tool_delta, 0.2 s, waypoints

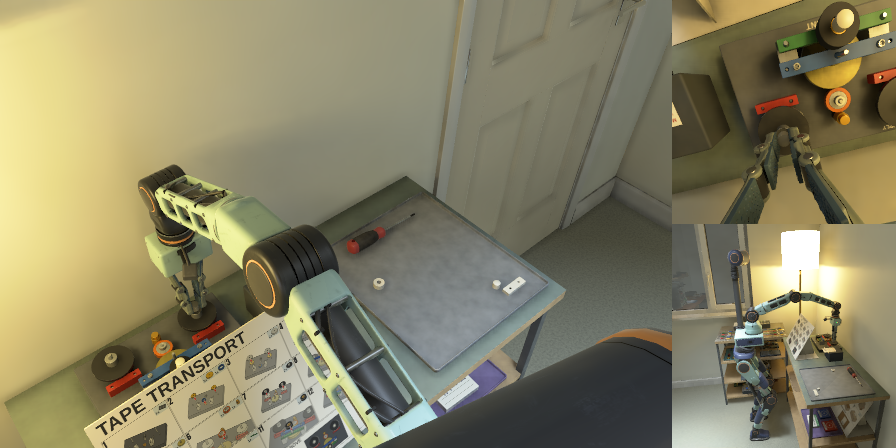R -275 950 771, 0 100 1, -78 0 -63, 15. Base. Camera 1056, 0 70 72, 100 0 0

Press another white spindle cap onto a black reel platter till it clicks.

R500500501500500500515 B500500500
